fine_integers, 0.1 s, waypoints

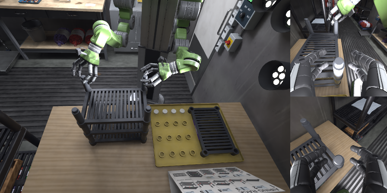R 614 -242 390, 65 -27 -71, -38 -92 0, 61, tips 18 -39 146, 18 38 147, -18 39 146, -18 -39 146. L 503 57 386, 23 -86 -46, -96 -26 1, 61, tips 18 39 147, 18 -38 147, -18 -35 145, -18 35 145. Base. Camera 1058 175 947, -61 -11 -79, -26 96 7
61442,-24182,38957,27225,-5449,11263,6097,1842,-3857,14646,1842,3840,14677,-1842,3853,14649,-1842,-3868,14635,50304,5652,38616,17888,-13570,10790,6130,1817,3890,14667,1842,-3841,14655,-1842,-3484,14535,-1842,3468,14537,0,0,0

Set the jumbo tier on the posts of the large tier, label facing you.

61425,-24148,38926,27241,-5338,11241,6126,1842,-3877,14647,1842,3876,14680,-1842,3776,14601,-1842,-3903,14638,50236,5685,38671,17888,-13572,10791,6181,1817,3933,14668,1842,-3933,14651,-1842,-3824,14627,-1842,3805,14629,-20,-18,-5
